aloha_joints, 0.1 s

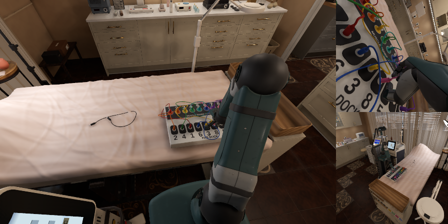R joints 29 31 129 -22 -33, 487 -245 85, -2 -36 -93, 100 -7 1, 10, tips 18 30 106, 18 65 107, 6 44 76. Torso joints 620. Base. Head -12 49. Camera 16 156 798, 64 -14 -75, -21 -98 0
[0.511, 0.538, 2.254, -0.385, -0.569, 0.10, 0.018, 0.030, 0.106, 0.018, 0.065, 0.107, 0.006, 0.044, 0.076, 0.620, 0.000, 0.000, 0.000, -0.214, 0.854]

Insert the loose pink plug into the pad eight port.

[0.521, 0.532, 2.233, -0.322, -0.430, 0.10, 0.018, 0.030, 0.106, 0.018, 0.064, 0.107, 0.006, 0.044, 0.076, 0.620, 0.000, 0.000, 0.000, -0.214, 0.854]
